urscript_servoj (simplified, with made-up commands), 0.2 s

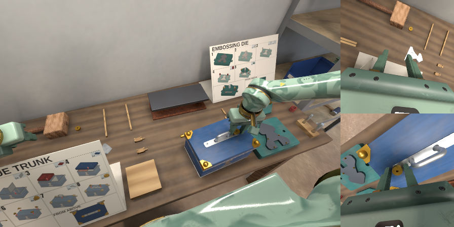R joints 87 74 -121 112 -126 68 -140, 333 -394 956, 0 -1 -100, 26 97 -1, 32. L joints 104 62 -123 119 -146 67 59, 475 312 1072, 49 5 -87, 10 -99 0, 44. Torso joints 470. Base. Camera 100 -26 1501, 59 -21 -78, -34 -94 0
right: servoj([1.5244, 1.2993, -2.1193, 1.9617, -2.1989, 1.1840, -2.4429])
right: rq_move(181)
left: servoj([1.8106, 1.0787, -2.1518, 2.0684, -2.5479, 1.1614, 1.0334])
left: rq_move(152)
set_torso([0.470])
set_base([0.000, 0.000, 0.0000])

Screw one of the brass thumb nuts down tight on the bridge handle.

right: servoj([1.5464, 1.2993, -2.1461, 1.9658, -2.1960, 1.1717, -2.8104])
right: rq_move(255)
